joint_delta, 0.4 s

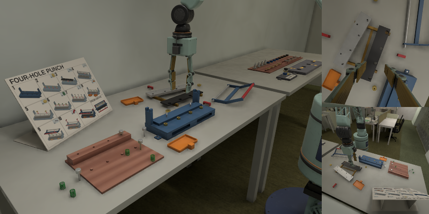R joints 70 35 110 1 35 99, 282 -673 90, 1 0 -100, -18 98 0, 74. Torso joints 37. Base. Camera 1210 102 486, -66 -65 -39, -70 71 0

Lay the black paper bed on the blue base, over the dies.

R531514500493488596500 B500500500
